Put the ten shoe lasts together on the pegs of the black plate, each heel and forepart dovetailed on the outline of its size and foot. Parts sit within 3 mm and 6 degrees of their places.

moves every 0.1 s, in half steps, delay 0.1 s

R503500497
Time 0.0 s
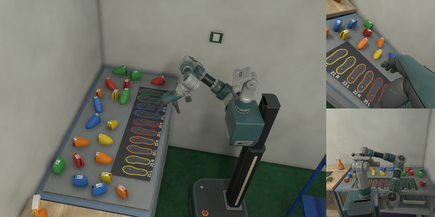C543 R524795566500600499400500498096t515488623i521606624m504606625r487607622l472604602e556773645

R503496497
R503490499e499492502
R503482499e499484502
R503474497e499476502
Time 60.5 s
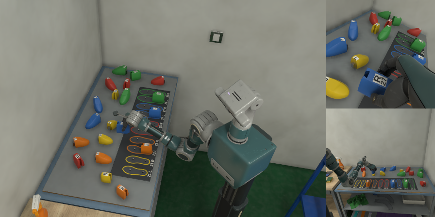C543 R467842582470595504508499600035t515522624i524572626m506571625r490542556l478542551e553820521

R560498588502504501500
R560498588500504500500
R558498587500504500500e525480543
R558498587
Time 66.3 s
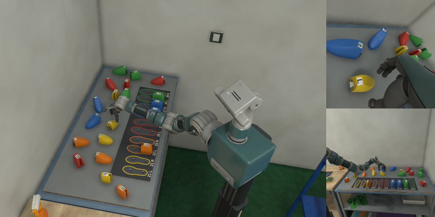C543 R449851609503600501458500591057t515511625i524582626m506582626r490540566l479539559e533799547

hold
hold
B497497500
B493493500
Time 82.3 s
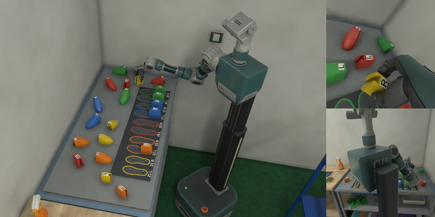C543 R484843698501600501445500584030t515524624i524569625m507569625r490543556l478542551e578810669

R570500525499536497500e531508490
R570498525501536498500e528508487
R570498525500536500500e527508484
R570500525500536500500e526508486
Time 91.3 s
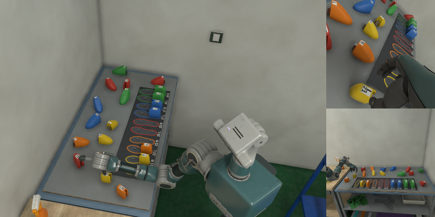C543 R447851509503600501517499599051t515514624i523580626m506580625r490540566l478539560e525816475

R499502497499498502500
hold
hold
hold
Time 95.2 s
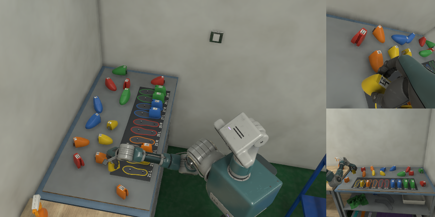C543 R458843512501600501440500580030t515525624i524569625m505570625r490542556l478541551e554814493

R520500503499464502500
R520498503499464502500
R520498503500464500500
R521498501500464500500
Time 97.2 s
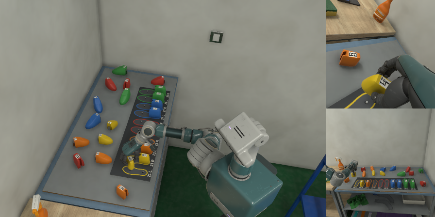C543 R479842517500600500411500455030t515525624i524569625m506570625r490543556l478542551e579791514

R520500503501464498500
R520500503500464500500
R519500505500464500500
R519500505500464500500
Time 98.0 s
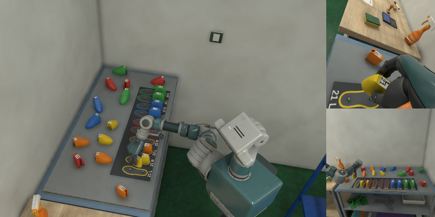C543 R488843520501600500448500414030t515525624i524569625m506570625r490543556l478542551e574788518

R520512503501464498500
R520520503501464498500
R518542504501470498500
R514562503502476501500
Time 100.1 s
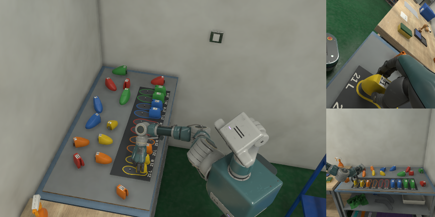C543 R494861523501600500487501401030t515525624i524569625m506570625r490543556l478542551e565790518

R501512498
R501514498
R501514498
R499510496
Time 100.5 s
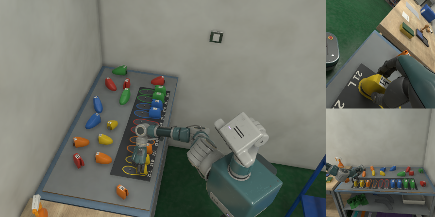C543 R495864523501600500487500401030t515525624i524569625m506570625r490543556l478542551e564791518

R499506496
hold
R501500498
hold
hold
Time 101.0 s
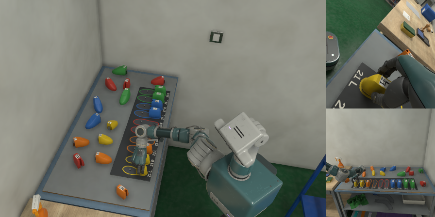C543 R495865523501600500487500401030t515525624i524569625m506570625r490543556l478542551e564792517

Rt502520495i498490498m500490497
Rt500502500i500499500m500499500
R499498497t500499500i500501500m500501500
R501492498t500499500i500501500m500501500
R501470498t500499500i500502500m500502500
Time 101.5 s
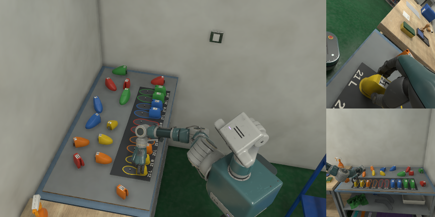C543 R494865523501600500487500401033t515522625i524570626m506571626r490543556l478542551e564792517

R498444493t500498500i500502500m500502500
R487430476500508500500t500493500i500507500m500506500r500499502l500499501
R475428459500516500500t500498500i500502500m500502500r500498506l501498505
R459448438500524500500t500494500i500506500m500506500r500499505l500499503e502498501
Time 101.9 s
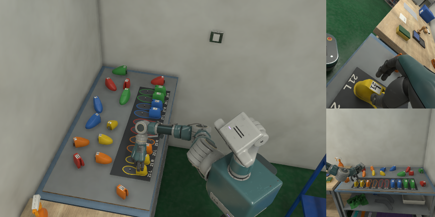C543 R493855521501600500485500401039t515520625i524573626m506574626r490543556l478542551e567789519

R448472421501530498500t500495500i500505500m500505500r500499503l501499505
R442490413501534498500r500498504l501499504
R442498413500534500500
R444504414499534502500r500499503l500499502
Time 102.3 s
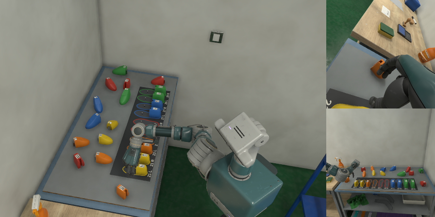C543 R482848506502600501465502406051t515514625i524579626m506580626r490541562l479540557e567790518

R447508419500534500500r500500502l500500501
R458514436500526500500l500500501
R471520457499516502500r500501501
R489514479499508502500r500501501
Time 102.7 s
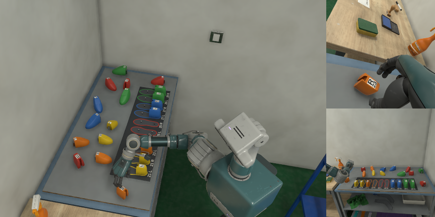C543 R471850490502600502444502417052t515513625i524580626m506581626r490539565l479539559e562797513

hold
R503500499
hold
hold
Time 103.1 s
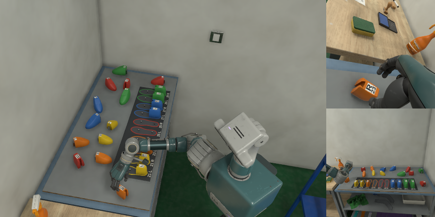C543 R469852488501600501441502419053t515513625i524580626m506581626r490540566l479539560e561798512

hold
hold
R504500499
hold
hold
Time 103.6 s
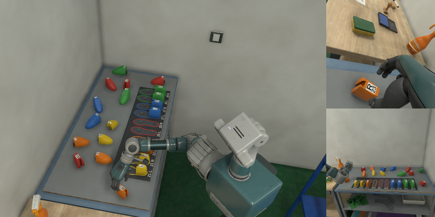C543 R470852488501600501441502419053t515513625i524580626m506581626r490540566l479539560e562798512

hold
R499522497500498500500
R497546497
R499556497500498500500
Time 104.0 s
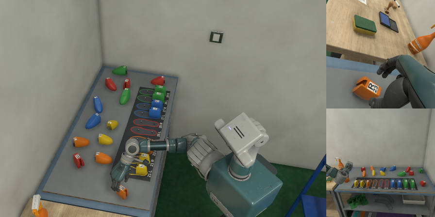C543 R470855488501600501442502419053t515513625i524580626m506581626r490540566l479539560e561799511

R501554498t500503500i500497500m500497500
R501544496t500508500i500491500m500491500
R501530496502500501500t500512500i500488500m500487500
R501514498t500511500i500487500m500487500
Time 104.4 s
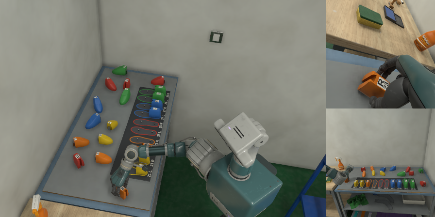C543 R469866487501600501442502418042t515517625i524575626m506575626r490540566l479539560e560802508

Ri500494500
Rt501506499i499496499m500497499
Rt503521494i499491497m500492496r500500498l500500498
R503498499t504534489i498484495m499486493r500500497l501500497
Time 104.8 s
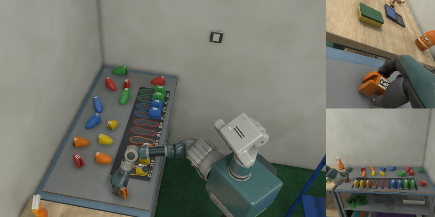C543 R469867487501600502443502418034t514520625i524570626m506569626r490540566l479539560e560802508

R503482499t504536487i498482494m499484493
R501460498t504536487i497480494m499482493r500500497l501501497
R501428498r500500497
R502406501500502500500l500500498
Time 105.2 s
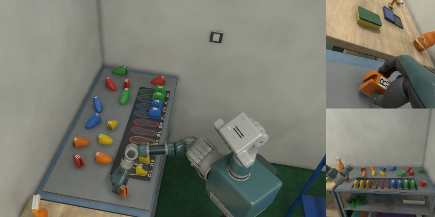C543 R469861488501600502442502418032t514522624i524570626m506568625r490540562l479540556e560801509

R507414515500514500500i498480494r500500497l500500498
R514436531498528499500
R518460538498534499500r500501497l500501498
R517476540500536500500
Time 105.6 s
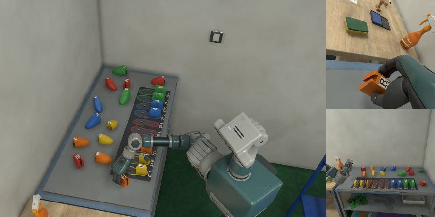C543 R471845492501600501431502427032t514522624i524570626m506568626r491540559l479540554e565796513

R515488540500538500500
R515494540500538500500r499501498l500501498
R515496540500536500500
R515498542500536500500
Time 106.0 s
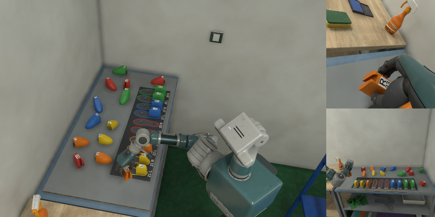C543 R475842502501600501414501449031t514522624i524570626m506568626r490541557l478541552e574796511

R515498542502536501500r500502499
R515498540502536501500
R515498540500536500500
R515500540500536500500
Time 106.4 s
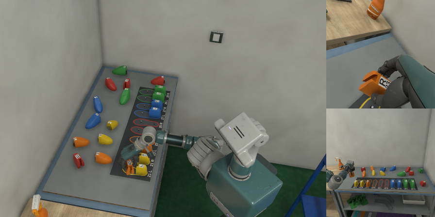C543 R478842511501600501403501475031t514522624i524569626m506568626r490543556l478541551e581798507

R515500540500536500500
R513498539501536498500
R513498541503536499500
R513498541502536501500
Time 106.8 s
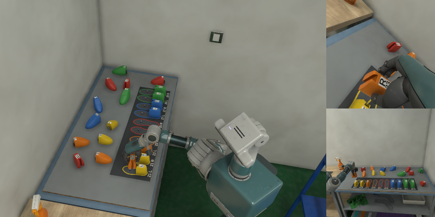C543 R481842521501600500400501502031t514522624i524569626m506568626r490543556l478541551e584800503

R515498542500536500500
R515498540500536500500
R515500542502536501500
R515500542502536501500
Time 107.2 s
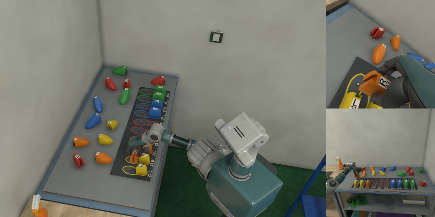C543 R485842530501600500405501530031t514522624i524569626m506568626r490543556l478541551e586803499

R515498542501536498500
R515498540501536498500
R515498542500536500500
R515500542500536500500
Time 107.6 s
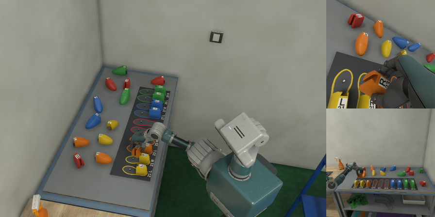C543 R488842540501600500416501555031t514522624i524569626m506568626r490543556l478541551e584806495

R515498542503536499500
R515498542503536499500
R515498542500538500500
R515498542500538500500
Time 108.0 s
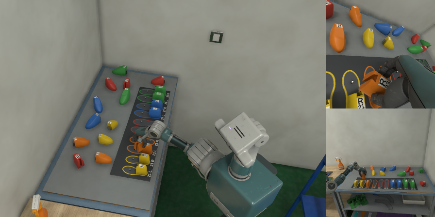C543 R492842550501600500435500576031t514522624i524569626m506568626r490543556l478541551e581809493

R515498542503536499500
R515498540503536499500
R517498542501536498500
R515498542500536500500
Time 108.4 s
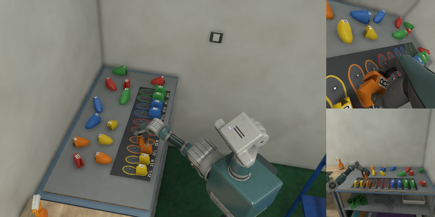C543 R496842559501600501458500591031t514522624i524569626m506568626r490543556l478541551e575811492

R515498542501536498500
R515500540503536499500t505536487
R517502542503536499500
R517504542500536500500
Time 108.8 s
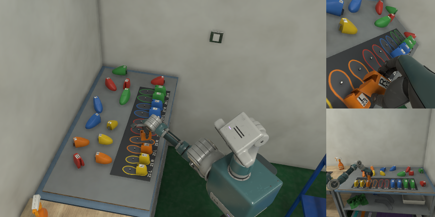C543 R499842569502600501485500599031t514522624i524569626m506568626r490543556l478541551e568812493

R517510540500536500500
R515520540501536498500
R513542535501532498500
R512564526502524501500
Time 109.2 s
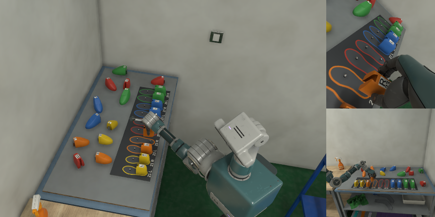C543 R503846578502600500512500599031t514522624i524569626m506568626r490543556l478541551e560812495

R508564514502512501500
R502552501
R499528496
R501508496
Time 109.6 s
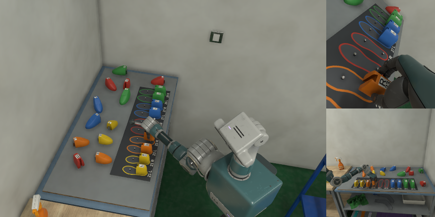C543 R504859581502600500520500598031t514522624i524569626m506568626r490543556l478541551e556813494

R501498498
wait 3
R499496497
hold
hold
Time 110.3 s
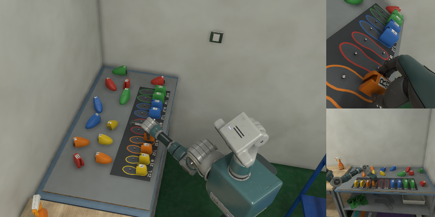C543 R504859581502600500520499598031t514522624i524569626m506568626r490543556l478541551e556813494

hold
R499502496
R500508494499500502500
R500514494
R501514496
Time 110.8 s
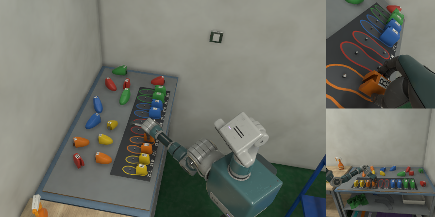C543 R504861581502600500520500598031t514522624i524569626m506568626r490543556l478541551e556813494

R501512498
R499512497
R499510497
R501506498
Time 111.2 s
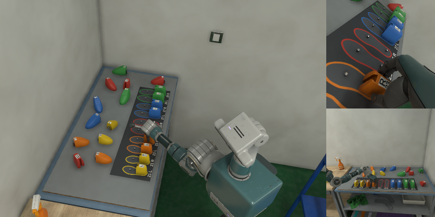C543 R504864581501600500520500598031t514522624i524569626m506568626r490543556l478541551e555814493

hold
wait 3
R499498496t503519496i498489498m500491497
Rt501500500i500499500m500499500
R499496496t500499500i500501500m500501500
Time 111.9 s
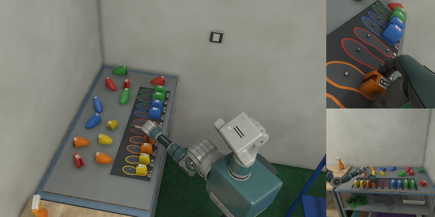C543 R504865581501600500520500598032t515522625i524570626m506568626r490543556l478541551e555814493

R501492498t500499500i500502500m500502500
R501468498t500499500i500502500m500502500
R495440496t500498500i500503500m500503500
R476428483t500495500i500505500m500506500r500498504l500500502e493492514
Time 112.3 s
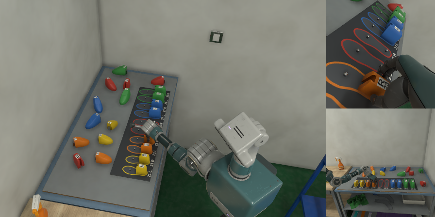C543 R504862581501600500520500598036t515520625i524572626m506570626r490543556l478541551e556814493

R453430470t500500499i500501499m500503499l500499503
R430450459500498500500t500496499i500505499m500506499r500498507l501498506
R413474451t500494500i500507500m500508500r500500504l500499503
R407492445501498498500t500494500i500507500m500507500r500500504
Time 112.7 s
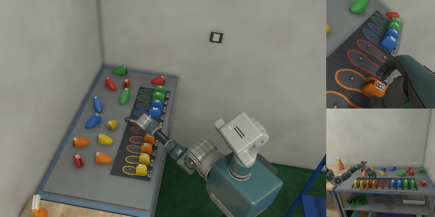C543 R494848576501600500519500598043t515517624i524575625m506575625r490541560l478540554e552813495

R407498445501496498500l500500502
R407498445r500500502
R408498447500498500500r500500502e434486495
R408500447500496500500l500500502
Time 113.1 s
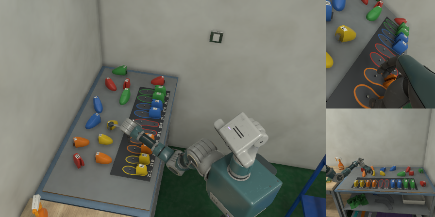C543 R474848564502600501517499598055t515512624i524582625m506582625r490541564l478540557e538812492

R408500447r500499501
R409498446r500499501
R409498446499496502500
R408502447l501499501
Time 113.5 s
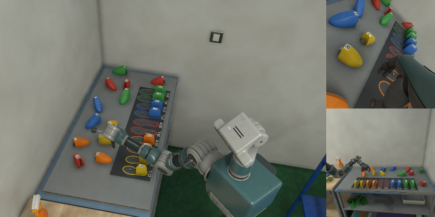C543 R453848553503600501516499599056t515512624i524582625m506582625r490540566l478540559e523809489

R414508449498498499500
R435514461500498500500
R460520475
R483514488
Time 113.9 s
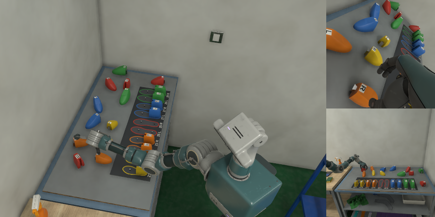C543 R435850543503600501514499599056t515511624i524582625m506582625r490540566l479539560e508803484

hold
hold
hold
R503498497
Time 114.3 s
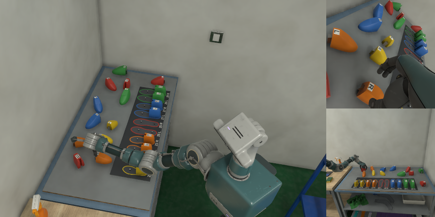C543 R432852542503600501513499599056t515511624i524582625m506582625r490540566l479539560e506802483

hold
hold
R505498498
hold
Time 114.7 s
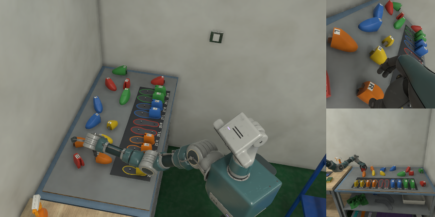C543 R432852542503600501513499599056t515511624i524582625m506582625r490540566l479539560e506802483

hold
R504498499
hold
R504510499
R506530500498498499500
R506544500
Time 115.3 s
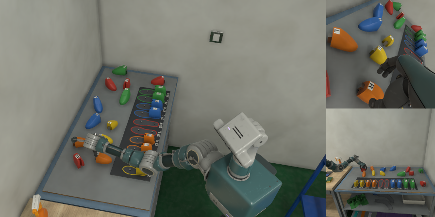C543 R432853542502600501513499599056t515511624i524582625m506582625r490540566l479539560e506802483

R506548500
R504542499t500506500i500494500m500494500
R503532499t500512500i500489500m500489500
R503516499t500512500i500488500m500488500
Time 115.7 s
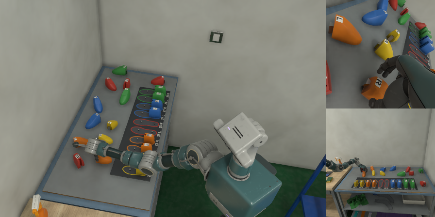C543 R433863542503600500512500599054t515512624i524581625m506581625r490540566l479539560e505802483

R504504499t500511500i500488500m500488500
Rt500499500i500499500m500499500
Rt501512498i499497499m500495498r500500498l500501498
Rt503527492i498492497m500490495r500500497l500500497
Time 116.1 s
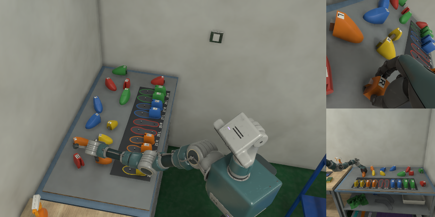C543 R433866542503600500512499599036t515519625i524569626m506572626r490540566l479539560e505801483

R503490499t504535488i498486496m500485494l501500497
R504472499m500484494r500500497l501500497
R504442499t503533488i498482495m499481493r500500497
R505412498r500500497l500500498
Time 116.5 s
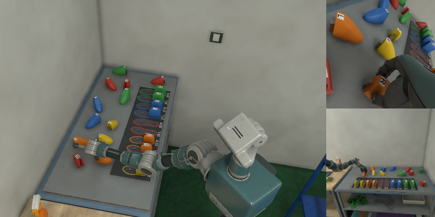C543 R433864542503600500512500599033t516523624i523570625m507572625r490540563l479539557e505802483

R510404491500492500500t502533488r500500497l500500498
R517420476500478500500l500500498e534518512
R524444464500470500500r500501497l500501498e547526511
R525466460501466498500
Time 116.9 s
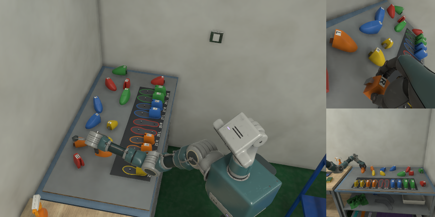C543 R434846539503600500505500600033t515523624i523569625m506572625r491540560l479539554e511805484

R526482458501464498500
R526490458500462500500r499501499l500501499
R528492459500464500500
R528494459500464500500
